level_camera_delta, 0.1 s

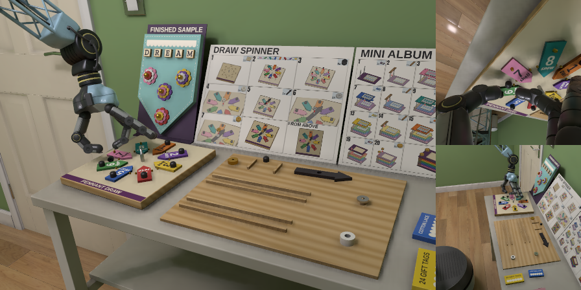R -330 439 1023, 16 93 -32, 98 -13 12, 25, tips 0 -25 158, 30 122 159, 0 23 160, -30 124 157. Camera 495, -3 40 92, 100 8 0

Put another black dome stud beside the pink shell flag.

R504511496500500500501t500501501i500503497m500500499r500501500
